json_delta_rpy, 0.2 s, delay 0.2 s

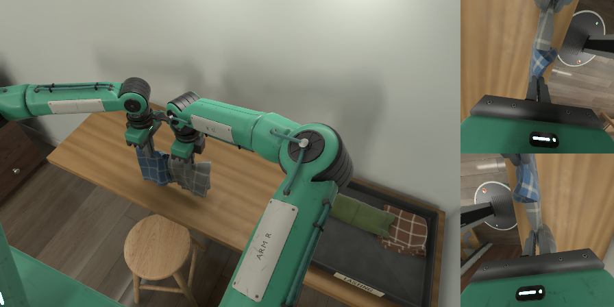R 558 49 171, -9 2 -100, 99 7 -9, 8. L 548 177 171, -10 -4 -99, -99 -6 10, 3. Base. Camera 127 -269 927, 55 24 -80, 40 -92 0

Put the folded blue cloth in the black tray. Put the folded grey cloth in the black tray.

{"right": {"grip": 0.04}, "left": {"grip": 0.00}, "base": {"forward": 0.0, "left": 0.0, "turn_left": -3.9}}
